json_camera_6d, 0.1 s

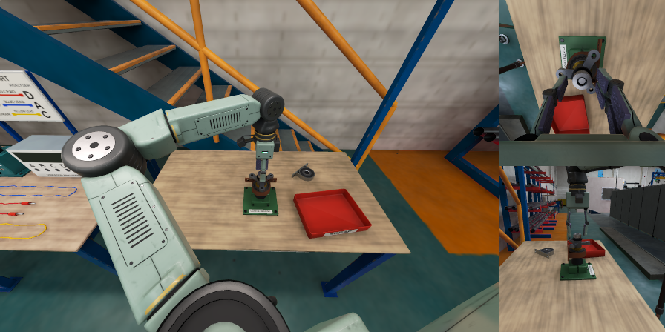R 47 20 602, 0 74 67, 2 -67 74, 49. Base. Camera 602, 0 -74 -68
{"arm": {"position": [0.047, 0.020, 0.602], "rotation": [-1.000, -0.010, 0.012, 0.016, -0.674, 0.739], "gripper": 0.049}, "base": [0.000, 0.000, 0.000]}

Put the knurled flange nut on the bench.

{"arm": {"position": [0.047, 0.022, 0.605], "rotation": [-1.000, -0.012, 0.015, 0.019, -0.673, 0.739], "gripper": 0.022}, "base": [0.000, 0.000, 0.000]}
